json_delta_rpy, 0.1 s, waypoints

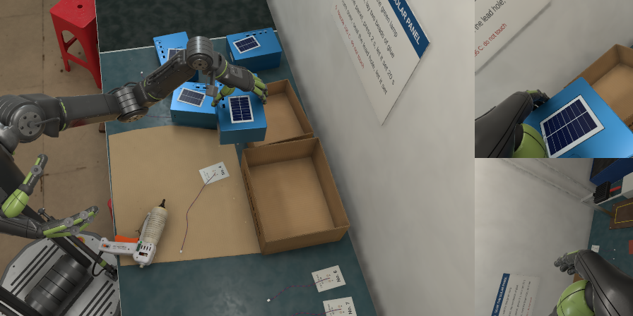R 366 118 1407, 19 98 10, 90 -13 -41, 96, tips 15 -12 123, 21 106 124, 4 106 126, -13 107 122, -28 103 103. L 383 653 1060, 1 -1 -100, -76 -65 0, 96, tips 15 25 116, 21 -118 117, 4 -117 119, -12 -117 115, -28 -110 98. Camera 756 -16 2083, -24 44 -87, 84 54 4

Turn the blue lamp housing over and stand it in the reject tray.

{"right": {"position": {"x": -0.2, "y": -0.4, "z": 0.2}, "rotation": {"roll": -0.1, "pitch": -0.2, "yaw": 0.2}, "thumb": {"thumb_x": 0.1, "thumb_y": 0.1, "thumb_z": 0.0}, "index": {"index_x": 0.0, "index_y": 0.1, "index_z": 0.0}, "middle": {"middle_x": 0.0, "middle_y": 0.2, "middle_z": 0.0}, "ring": {"ring_x": 0.1, "ring_y": -0.4, "ring_z": 0.2}, "little": {"little_x": -0.2, "little_y": 1.2, "little_z": -0.8}}, "left": {"position": {"x": -2.3, "y": 58.4, "z": 10.0}, "rotation": {"roll": 0.6, "pitch": 0.0, "yaw": 3.8}, "thumb": {"thumb_x": -2.8, "thumb_y": -14.5, "thumb_z": 5.0}, "index": {"index_x": -1.1, "index_y": 14.6, "index_z": 5.2}, "middle": {"middle_x": -0.1, "middle_y": 8.3, "middle_z": 1.9}, "ring": {"ring_x": 0.0, "ring_y": 5.4, "ring_z": 2.1}, "little": {"little_x": -0.1, "little_y": 0.0, "little_z": 0.0}}}
